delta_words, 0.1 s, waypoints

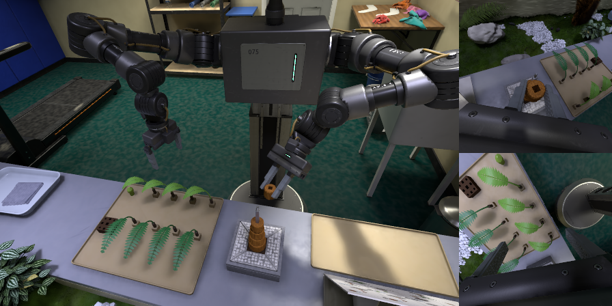R -255 574 649, 0 100 0, 55 1 84, 110. L 78 550 455, -58 65 -49, -64 0 76, 32. Base. Camera 845, -4 66 75, 100 7 0

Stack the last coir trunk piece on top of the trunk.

R right 0 tipaway 0 L left 32 down 5 near 27 tipaway 0 close 32 B500500500
